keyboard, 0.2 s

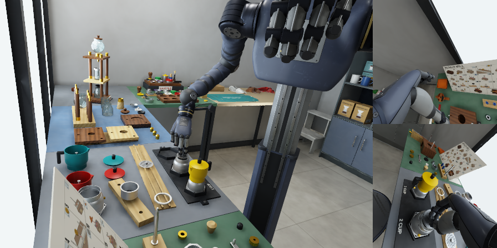R 37 441 874, 0 100 0, -13 0 -99, 2, tips 15 38 124, 24 56 125, 6 54 125, -10 42 56, -22 42 51. L 119 2 299, 0 100 0, 50 0 87, 96, tips 15 12 123, 21 -106 124, 4 -106 125, -13 -107 122, -28 -104 102. Base. Camera 538, 4 35 94, 99 -11 0

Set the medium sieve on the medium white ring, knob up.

R> a1 f3 w1 x2
